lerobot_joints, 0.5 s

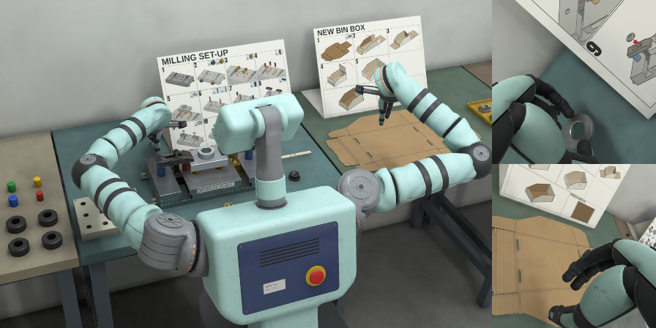R joints 135 125 -89 124 -142 120 -155, 419 -479 203, 0 0 -100, 71 -70 0, 28, tips 13 19 105, 20 59 105, 6 60 105. L joints 99 48 -68 80 83 -84 81, 706 119 41, 0 0 -100, -100 0 0, 18, tips 14 -17 91, 14 -59 92, 5 -37 54. Torso joints 114. Base. Camera -815 448 1135, 74 -31 -60, -35 -93 4
{"right_j1.pos": 135.2, "right_j2.pos": 125.1, "right_j3.pos": -88.8, "right_j4.pos": 123.6, "right_j5.pos": -141.6, "right_j6.pos": 119.7, "right_j7.pos": -155.3, "right_grip.pos": 35, "right_thumb_x.pos": 12.8, "right_thumb_y.pos": 18.8, "right_thumb_z.pos": 104.6, "right_index_x.pos": 20.2, "right_index_y.pos": 59.3, "right_index_z.pos": 105.4, "right_middle_x.pos": 5.9, "right_middle_y.pos": 59.8, "right_middle_z.pos": 105.5, "left_j1.pos": 98.7, "left_j2.pos": 48.0, "left_j3.pos": -67.6, "left_j4.pos": 79.6, "left_j5.pos": 83.1, "left_j6.pos": -84.2, "left_j7.pos": 81.3, "left_grip.pos": 23, "left_thumb_x.pos": 13.9, "left_thumb_y.pos": -17.1, "left_thumb_z.pos": 91.1, "left_index_x.pos": 14.0, "left_index_y.pos": -59.1, "left_index_z.pos": 91.6, "left_middle_x.pos": 5.3, "left_middle_y.pos": -37.0, "left_middle_z.pos": 54.4, "t1.pos": 113.6, "forward.pos": 0.0, "left.pos": 0.0, "turn_left.pos": 0.0}

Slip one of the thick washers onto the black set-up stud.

{"right_j1.pos": 135.1, "right_j2.pos": 125.1, "right_j3.pos": -89.0, "right_j4.pos": 123.6, "right_j5.pos": -141.5, "right_j6.pos": 119.5, "right_j7.pos": -155.2, "right_grip.pos": 35, "right_thumb_x.pos": 12.9, "right_thumb_y.pos": 18.8, "right_thumb_z.pos": 104.6, "right_index_x.pos": 20.1, "right_index_y.pos": 59.4, "right_index_z.pos": 105.4, "right_middle_x.pos": 5.8, "right_middle_y.pos": 59.9, "right_middle_z.pos": 105.4, "left_j1.pos": 107.1, "left_j2.pos": 56.6, "left_j3.pos": -68.5, "left_j4.pos": 98.8, "left_j5.pos": 95.6, "left_j6.pos": -97.3, "left_j7.pos": 97.1, "left_grip.pos": 5, "left_thumb_x.pos": 13.7, "left_thumb_y.pos": -21.8, "left_thumb_z.pos": 89.3, "left_index_x.pos": 15.3, "left_index_y.pos": -51.5, "left_index_z.pos": 89.1, "left_middle_x.pos": 5.3, "left_middle_y.pos": -37.5, "left_middle_z.pos": 53.6, "t1.pos": 114.1, "forward.pos": 0.0, "left.pos": 0.0, "turn_left.pos": 0.0}
